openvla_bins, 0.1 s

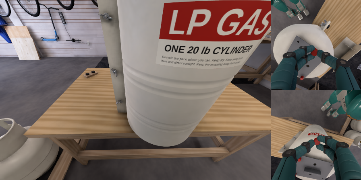R 171 -212 -22, -1 79 61, -93 21 -29, 4, tips 0 -11 145, 12 11 146, -12 8 146. L 0 -339 144, 6 81 59, -53 -47 71, 4, tips 0 10 144, 12 -11 146, -12 -10 146. Base. Head 26 38. Camera 1022, 0 -79 -61

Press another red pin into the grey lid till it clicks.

128 128 128 128 128 128 0 128 128 128 128 128 128 128 128 128 128 128 128 128 128 128 0 128 128 128 128 128 128 128 128 128 128 130 127 128 128
